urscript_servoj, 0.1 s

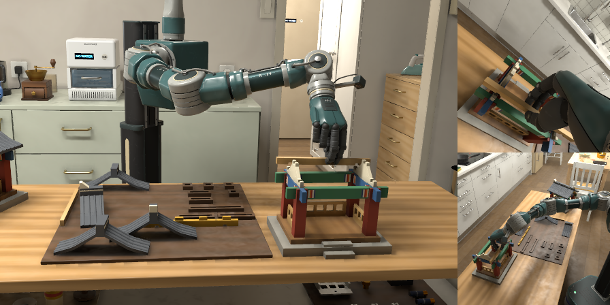R joints 82 29 -67 63 37 -95 71, 727 -243 180, -1 -3 -100, 68 -73 2, 5, tips 14 35 124, 24 56 125, 6 55 125, -10 43 56, -22 41 51. Torso joints 641. Base. Camera 1155 -1320 480, -53 81 -25, 83 56 3
servoj([1.4299, 0.4986, -1.1658, 1.0988, 0.6397, -1.6567, 1.2474])
rq_move(241)
set_thumb([0.014, 0.035, 0.124])
set_index([0.024, 0.056, 0.125])
set_middle([0.006, 0.055, 0.125])
set_ring([-0.010, 0.043, 0.056])
set_little([-0.022, 0.041, 0.051])
set_torso([0.641])
set_base([0.000, 0.000, 0.0000])

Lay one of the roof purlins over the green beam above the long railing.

servoj([1.4237, 0.5113, -1.1687, 1.1174, 0.6533, -1.6450, 1.2669])
rq_move(255)
set_thumb([0.014, 0.048, 0.120])
set_index([0.023, 0.050, 0.123])
set_middle([0.006, 0.047, 0.121])
set_ring([-0.010, 0.043, 0.055])
set_little([-0.021, 0.041, 0.052])
set_base([0.000, 0.000, 0.0001])
